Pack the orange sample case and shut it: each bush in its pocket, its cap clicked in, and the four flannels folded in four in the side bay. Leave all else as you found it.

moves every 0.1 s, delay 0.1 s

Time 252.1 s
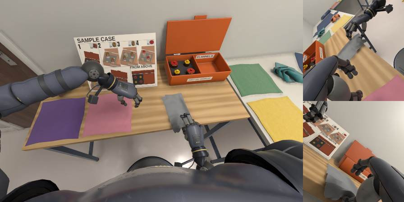C558 R542641306489565576491424564060t515510624i524584625m507584625r490541566l479539559e594600194 L477622323501600500400501503035t515478624i524428625m507428625r490460566l479461560e386569284 E492558

R500501499
R500502498t500506500i500495500
R500502498t500504500i500495500m500495500
R500502498t500504500i500495500m500495500
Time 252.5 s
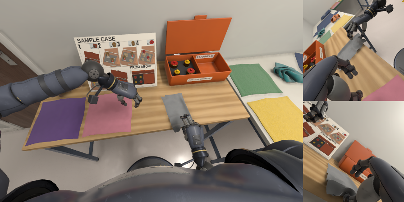C558 R543642305489564576491424564048t515516624i524578625m507579625r490541566l479539559e595600194 L477622323501600500400501503035t515478624i524428625m507428625r490460566l479461560e386569284 E492558

R500502498i500495500
R500502498t500504500i500495500m500496500
R500502498t500504500i500495500m500496500
R500502498t500504500i500495500m500496500
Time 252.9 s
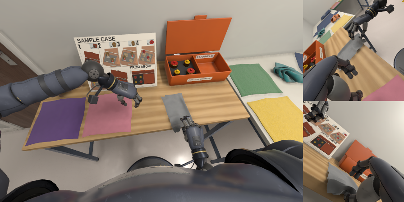C558 R543643305489565576491424564038t515520624i524572625m507573625r490541566l479539559e595600194 L477622323501600500400501503035t515478624i524428625m507428625r490460566l479461560e386569284 E492558

R501502498t500504500i500495500m500496500
Rt500504500i500495500m500496500
R500502498t500504500i500495500m500496500
R500502498t500504500i500495500m500496500
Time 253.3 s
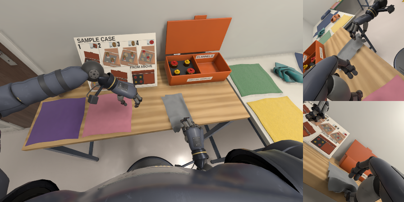C558 R543644304489564576491424564028t515524624i524566625m507568625r490541566l479539559e596600194 L477622323501600500400501503035t515478624i524428625m507428625r490460566l479461560e386569284 E492558

R500502498t500504500i500495500m500496500
R500502498t500505500i500495500m500496500
R500502498t500505500i500495500m500496500
R501502498t500505500i500495500m500496500
